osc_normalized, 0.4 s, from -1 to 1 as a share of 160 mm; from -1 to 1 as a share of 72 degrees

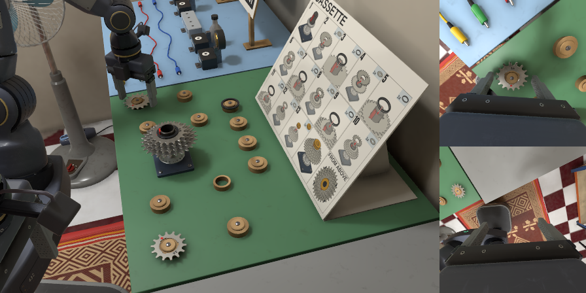R 373 -297 246, 0 0 -100, 0 -100 0, 110. L 283 396 24, 0 0 -100, 94 -34 0, 84. Base. Camera 634 -540 665, -12 76 -64, 99 10 -7

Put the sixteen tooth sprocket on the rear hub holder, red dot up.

[0.000, 0.000, 0.000, 0.000, 0.000, 0.000, -1.00, 0.000, -0.001, -0.011, -0.001, 0.002, -0.001, 0.20, 0.000, 0.000, 0.000]
